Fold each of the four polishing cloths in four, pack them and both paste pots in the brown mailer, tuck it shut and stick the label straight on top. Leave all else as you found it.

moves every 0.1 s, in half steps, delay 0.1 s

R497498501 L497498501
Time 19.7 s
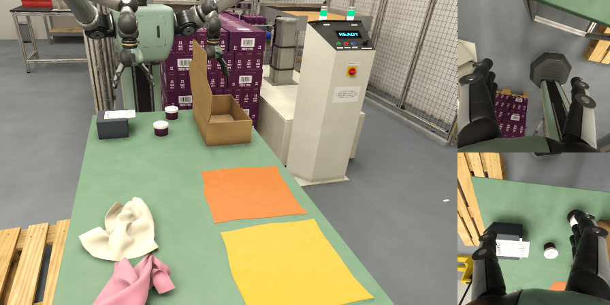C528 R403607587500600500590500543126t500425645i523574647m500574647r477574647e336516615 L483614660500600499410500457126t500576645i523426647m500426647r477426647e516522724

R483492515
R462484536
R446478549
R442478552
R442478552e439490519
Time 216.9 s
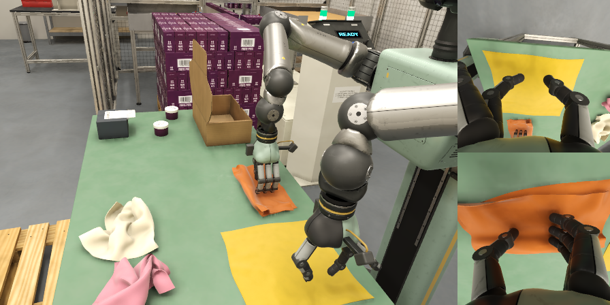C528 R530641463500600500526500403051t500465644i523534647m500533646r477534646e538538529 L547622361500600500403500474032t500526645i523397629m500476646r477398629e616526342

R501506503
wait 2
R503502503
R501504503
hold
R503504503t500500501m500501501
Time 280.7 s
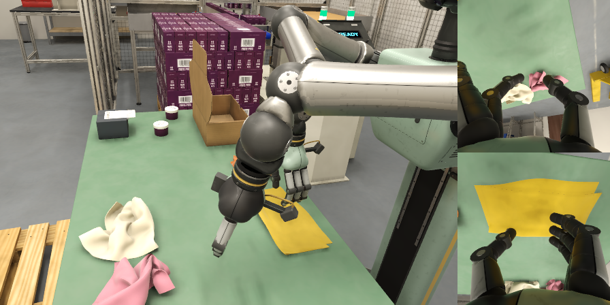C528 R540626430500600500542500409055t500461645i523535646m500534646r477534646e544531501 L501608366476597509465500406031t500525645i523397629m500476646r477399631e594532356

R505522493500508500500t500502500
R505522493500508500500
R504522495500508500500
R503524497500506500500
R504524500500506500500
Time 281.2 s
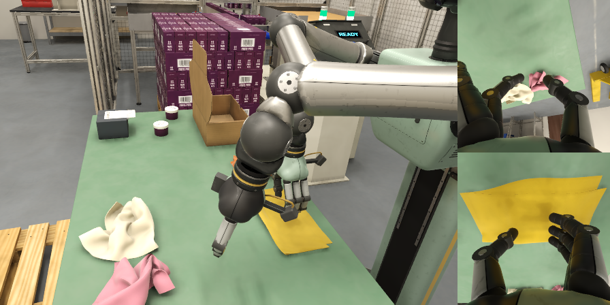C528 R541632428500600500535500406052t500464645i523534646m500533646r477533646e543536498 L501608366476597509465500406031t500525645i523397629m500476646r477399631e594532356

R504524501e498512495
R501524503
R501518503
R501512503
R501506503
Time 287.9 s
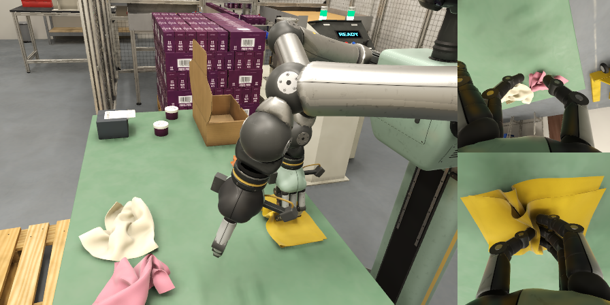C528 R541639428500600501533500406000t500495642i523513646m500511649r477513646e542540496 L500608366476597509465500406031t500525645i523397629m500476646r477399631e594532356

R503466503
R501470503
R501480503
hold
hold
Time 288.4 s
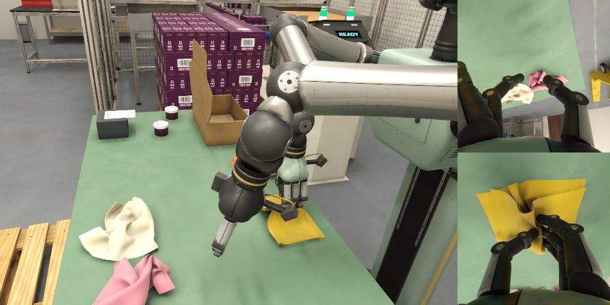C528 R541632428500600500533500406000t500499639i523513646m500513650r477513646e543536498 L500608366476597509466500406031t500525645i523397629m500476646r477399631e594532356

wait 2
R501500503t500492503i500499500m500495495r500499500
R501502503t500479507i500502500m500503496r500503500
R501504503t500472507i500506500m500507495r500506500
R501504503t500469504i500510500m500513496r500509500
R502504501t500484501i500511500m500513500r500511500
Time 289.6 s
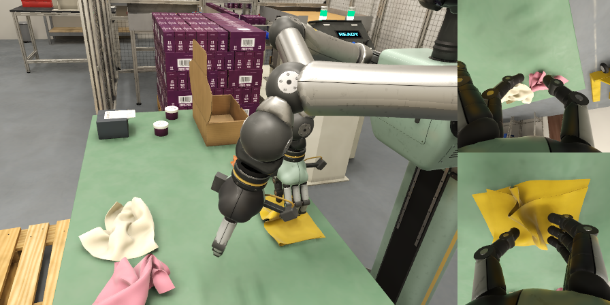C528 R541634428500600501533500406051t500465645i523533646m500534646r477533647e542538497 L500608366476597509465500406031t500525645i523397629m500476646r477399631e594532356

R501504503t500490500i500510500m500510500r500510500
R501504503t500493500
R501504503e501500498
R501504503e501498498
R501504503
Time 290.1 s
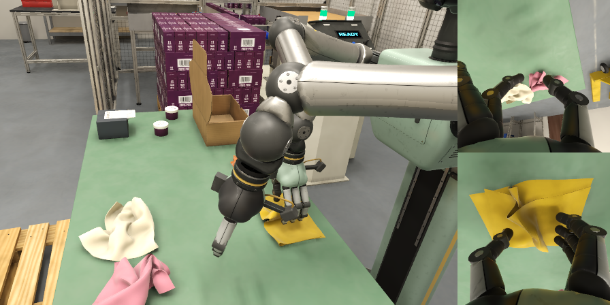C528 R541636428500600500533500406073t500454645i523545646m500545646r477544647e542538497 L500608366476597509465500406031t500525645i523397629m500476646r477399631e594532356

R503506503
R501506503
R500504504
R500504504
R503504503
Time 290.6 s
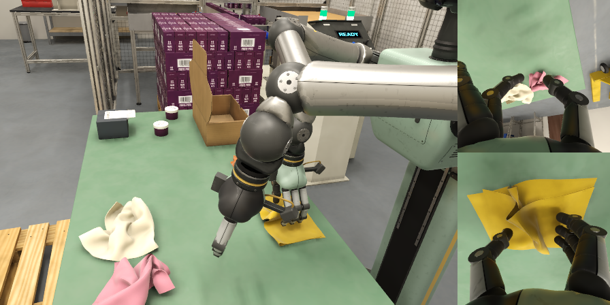C528 R541638428500600501533501406073t500454645i523545646m500545646r477545647e542539497 L500608366476597509465500406031t500525645i523397629m500476646r477399631e594532356

R503504503
R501504503
R500504504
hold
R501500503
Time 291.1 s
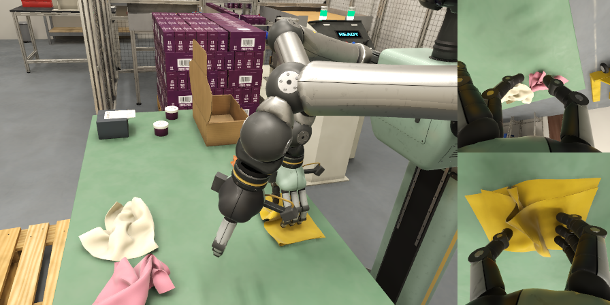C528 R541639429500600501533500406073t500454645i523545646m500545646r477545647e542540497 L500608366476597509465500406031t500525645i523397629m500476646r477399631e594532356

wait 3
Rt500503500i500496500m500496500r500496500
Rt500507500i500493500m500493500r500493500
Rt500510500i500490500m500490500r500490500
Rt500503500i500499500m500499500r500499500
Rt500508499i500496500m500496500r500496500
Rt500501500i500499500m500499500r500499500
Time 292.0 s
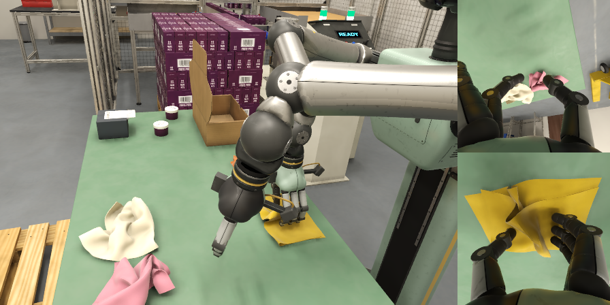C528 R541639429500600501533500406059t500461645i523537646m500537646r477537647e542540497 L500608366476597509465500406031t500525645i523397629m500476646r477399631e594532356

Rt500504500i500495500m500495500r500495500
Rt500504500i500495500m500495500r500495500
Rt500507499i500497500m500497500r500497500
Rt500518496i500492499m500492499r500491499
Rt500501500i500499500m500499500r500499500
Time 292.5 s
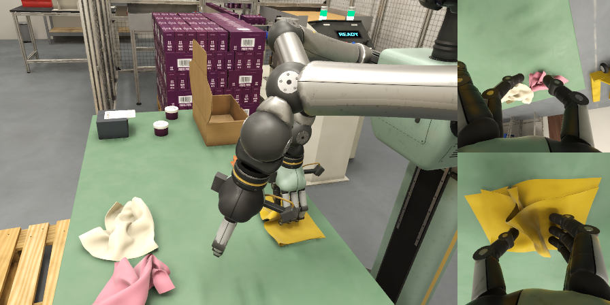C528 R541639429500600501533500406050t500466645i523533646m500533646r477533647e542540497 L500608366476597509465500406031t500525645i523397629m500476646r477399631e594532356

hold
R503500503m500502501
R502500505r500501500
R500500504
R500502504
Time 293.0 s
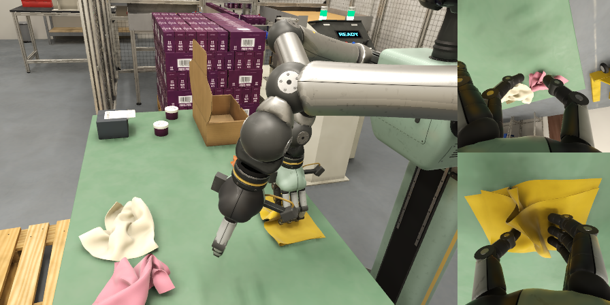C528 R541640429500600501533500406047t500468645i523532646m500532647r477532647e542540497 L500608366476597509465500406031t500525645i523397629m500476646r477399631e594532356

hold
hold
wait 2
R501502503
R501506503
R501508503
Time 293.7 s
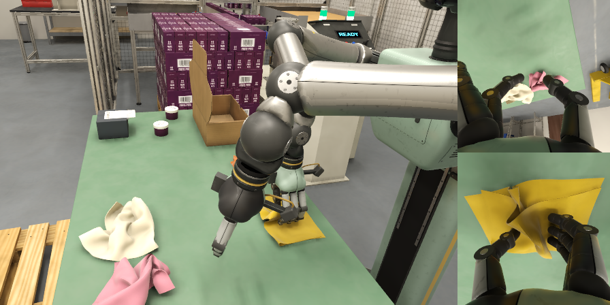C528 R541640429500600501533500406047t500467645i523532646m500532647r477531647e541540497 L500608366476597509465500406031t500525645i523397629m500476646r477399631e594532356

R501508503
hold
hold
hold
Rt500495500i500504500m500504499r500505500
Rt500491500i500508500m500508499r500509500
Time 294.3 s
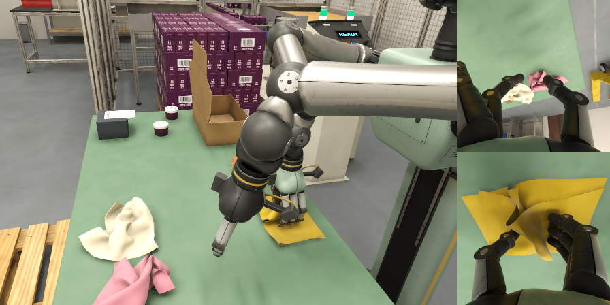C528 R541641429500600500533500406048t500467645i523532646m500532647r477532646e541541497 L501608366475597509465500406031t500525645i523397629m500476646r477399631e594532356

Rt500486500i500513500m500513500r500514500
Rt500482500i500517500m500516500r500517500
Rt500480499i500519499m500514500r500520499
Rt500479498i500520498m500515499r500520498
Rt500479497i500520498m500515499r500520498
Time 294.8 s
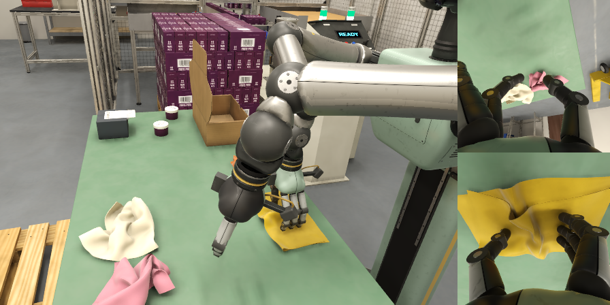C528 R541642429500600500533500406089t500445644i523554646m500552646r477555646e541541497 L500608366476597509465500406031t500525645i523397629m500476646r477399631e594532356

Rt500480497i500517498m500517499r500516498
Rt500481496i500506500m500517498r500505500
Rt500492501i500501502m500517498r500501502
Rt500500503i500502502r500502502
Rt500503504i500506501m500504501r500506501
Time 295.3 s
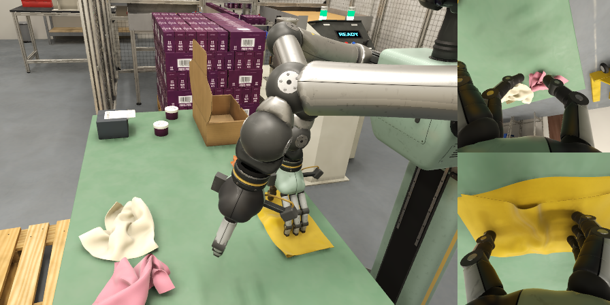C528 R541642429500600500533500406126t500424642i523568646m500575644r477568646e541542497 L500608366476597509465500406031t500525645i523397629m500476646r477399631e594532356

Rt500499502i500506501m500498503r500506501
Ri500505500m500496502r500505500
Rm500497502r500501501
Ri500500501r500499500
hold
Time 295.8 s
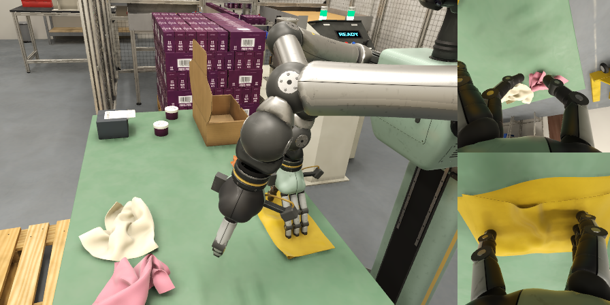C528 R541642429500600501533501406126t500424645i523576646m500575646r477575647e541541497 L501608366475597509466500406031t500525645i523397629m500476646r477399631e594532356

Ri500498500m500499500
Ri500498500r500499500
Ri500498500m500499500
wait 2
R501496503t500501501
R502492501
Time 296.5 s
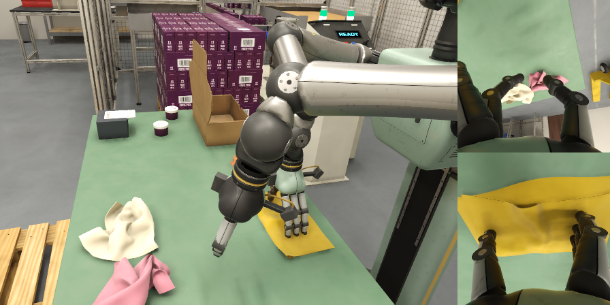C528 R541642429500600501533501406126t500424645i523574647m500574647r477574646e541541497 L501608366476597509465500406031t500525645i523397629m500476646r477399631e594532356

R502488501
R502488501t500501500
R502490501
hold
hold
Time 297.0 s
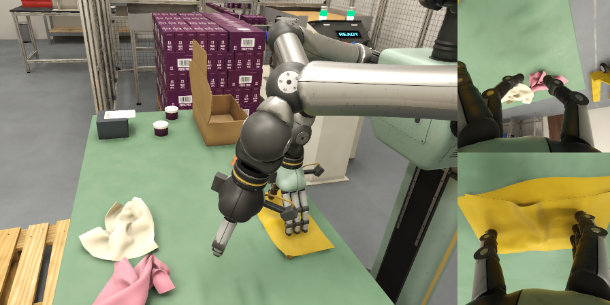C528 R541640429500600501533501406126t500425646i523574647m500574647r477574646e542540497 L500608366476597509465500406031t500525645i523397629m500476646r477399631e594532356

hold
Rt500503500i500497500m500496500r500496500
R502500501t500506500i500493500m500493500r500493500
Rt500509500i500491500m500491500r500490500
Rt500510500i500490500m500490500r500490500
Rt500509500i500490500m500490500r500489500
Rt500508500i500490500m500489500r500489500
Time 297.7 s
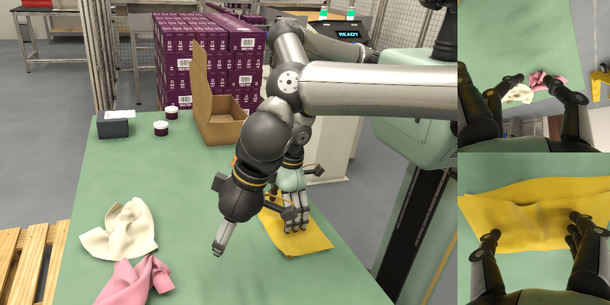C528 R541640428500600501533501406109t500435646i523562647m500562647r477562647e542540497 L500608366476597509465500406031t500525645i523397629m500476646r477399631e594532356

Rt500506500i500490500m500489500r500489500
Rt500506499i500490500m500489500r500489500
Rt500507499i500490500m500489500r500489500
Rt500508499i500491500m500496500r500495500
Rt500509500i500496500m500496500r500496500
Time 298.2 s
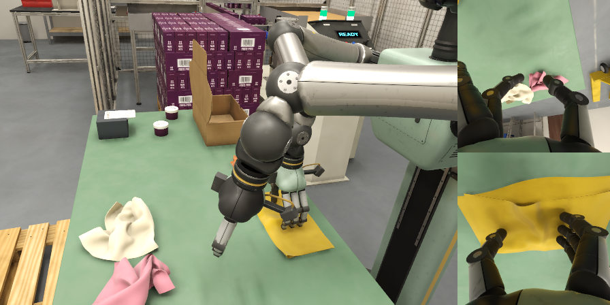C528 R541640428500600501533500406083t500445645i523547647m500546647r477545647e542540497 L500608366476597509465500406031t500525645i523397629m500476646r477399631e594532356

Rt500509500i500496500m500497500
Rt500501500i500499500m500498500r500498500
Rt500510499i500492499m500492499r500492499
Rt500500499i500499500m500499500r500499500
Rt500503500
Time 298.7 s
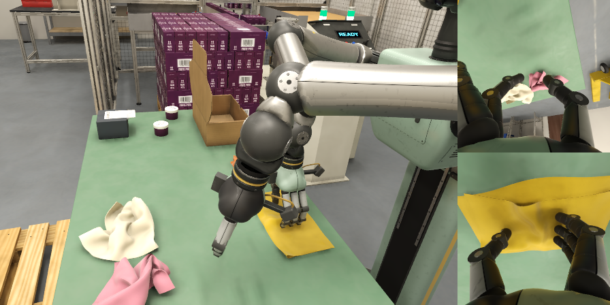C528 R541640428500600501533500406069t500454645i523541647m500540646r477540646e542540497 L500608366476597509465500406031t500525645i523397629m500476646r477399631e594532356

Rt500501500
Ri500501500
hold
R502498501
R503498499
R503498499
R503498499
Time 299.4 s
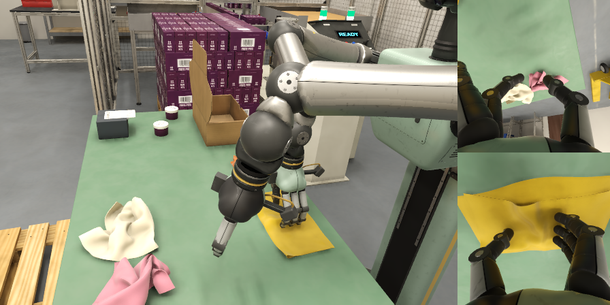C528 R541640428500600501533500406069t500456645i523542647m500542647r477542647e542540496 L500608366476597509465500406031t500525645i523397629m500476646r477399631e594532356

R503498499
hold
R503498499
hold
R503500499
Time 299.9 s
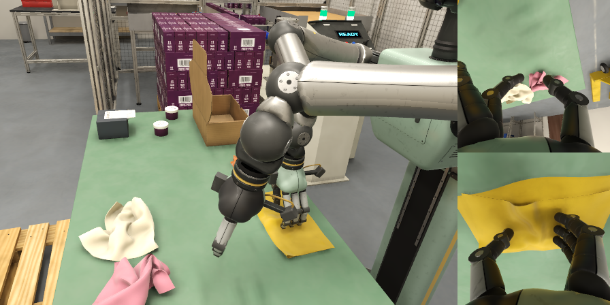C528 R541640427500600501533500406069t500456645i523542647m500542647r477542647e542540495 L500608366476597509465500406031t500525645i523397629m500476646r477399631e594532356

hold
R503498499
hold
R503498499
hold
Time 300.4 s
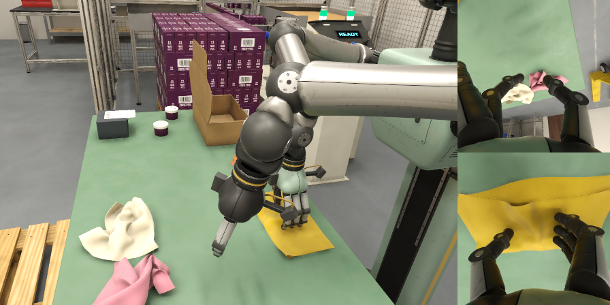C528 R541640426500600501533501406069t500456645i523542647m500542647r477542647e542541495 L500608366476597509465500406031t500525645i523397629m500476646r477399631e594532356

R502498501
R502498501
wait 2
R501502503
R501506503
R503506503
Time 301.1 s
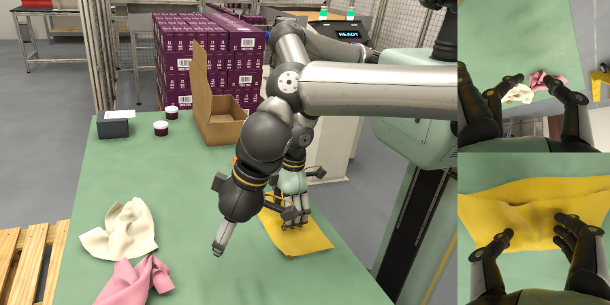C528 R541640426500600501533501406069t500456645i523542647m500542647r477542647e542541494 L500608366476597509465500406031t500525645i523397629m500476646r477399631e594532356

R503506503
R501506503
R501506503
R501506503
hold
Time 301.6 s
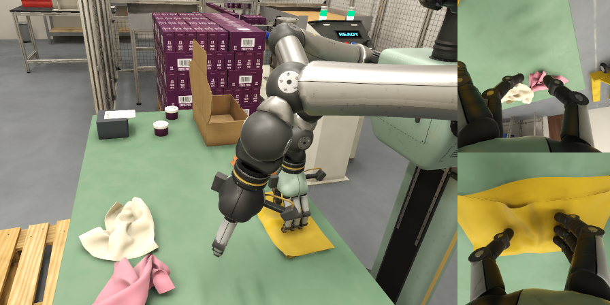C528 R542641426500600500533500406069t500456645i523542647m500542647r477542647e542542494 L501608366475597509465500406031t500525645i523397629m500476646r477399631e594532356

Rr500501500
Ri500501500
Rt500502500i500498500m500498500r500498500
R501504503t500505500i500495500m500495500r500495500 L501498503
hold
Rt500505500i500495500m500495500r500495500
Rt500505500i500495500m500495500r500495500
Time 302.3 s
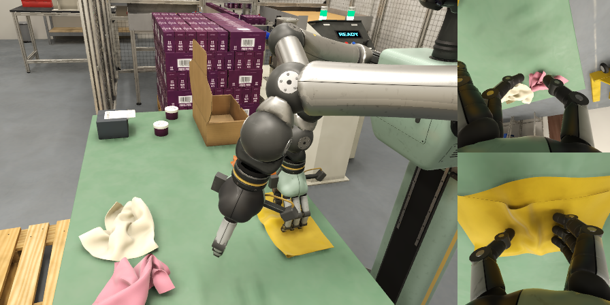C528 R542641426500600500533500406063t500458645i523539647m500539647r477539647e542542494 L500608366476597509466500406031t500525645i523397629m500476646r477399631e594532356

Rt500505500i500495500m500495500r500495500
Rt500505500i500495500m500495500r500495500
Rt500505500i500495500m500495500r500495500
Rt500505500i500495500m500495500r500495500
Rt500505500i500495500m500495500r500495500
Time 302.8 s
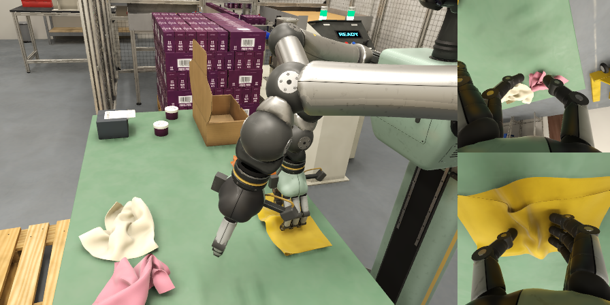C528 R542641426500600500533500406053t500463645i523533647m500533647r477533647e542542494 L500608366476597509465500406031t500525645i523397629m500476646r477399631e594532356

Rt500505500i500495500m500495500r500495500
Rt500505500i500495500m500495500r500495500
Rt500505500i500495500m500495500r500495500
Rt500505500i500495500m500495500r500495500
Rt500505500i500495500m500495500r500495500
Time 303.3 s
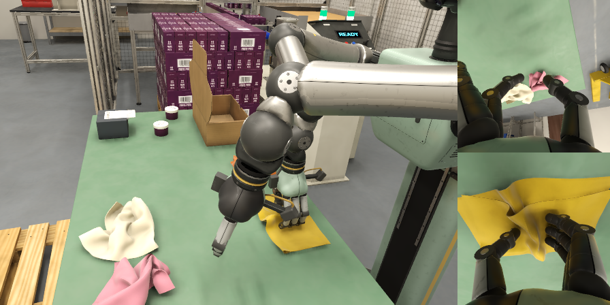C528 R542641426500600500533500406040t500469645i523526646m500526646r477525646e542542494 L500608366475597509465500406031t500525645i523397629m500476646r477399631e594532356

Rt500505500i500495500m500495500r500495500
Rt500505500i500495500m500495500r500495500
Rt500505500i500496500m500496500r500495500
Rt500505500i500496500m500496500r500495500
Rt500505500i500496500m500496500r500495500
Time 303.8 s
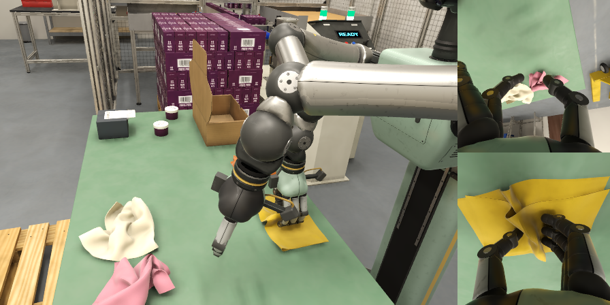C528 R542641426500600501533501406028t500474645i523520646m500520646r477519646e542542494 L500608366475597509465500406031t500525645i523397629m500476646r477399631e594532356

Rt500505500i500496500m500496500r500495500
Rt500505500i500496500m500496500r500496500
Rt500505500i500496500m500496500r500496500
Rt500504500i500496500m500496500r500496500
Rt500504500i500496500m500496500r500496500
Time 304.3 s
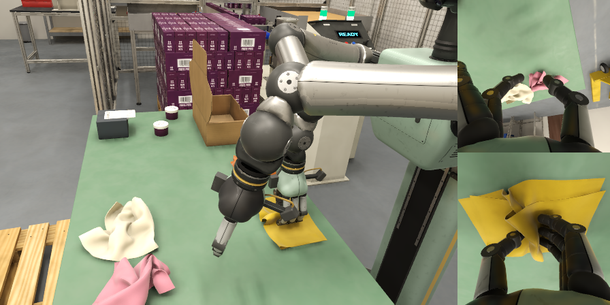C528 R541641426500600501533501406016t500480645i523514646m500514646r477513646e542542494 L500608366475597509465500406031t500525645i523397629m500476646r477399631e594532356

Rt500504500i500496500m500496500r500496500
Rt500504500i500496500m500496500r500496500
Rt500504500i500496500m500496500r500496500
Rt500504500i500496500m500496500r500496500
Rt500504500i500496500m500496500r500495500
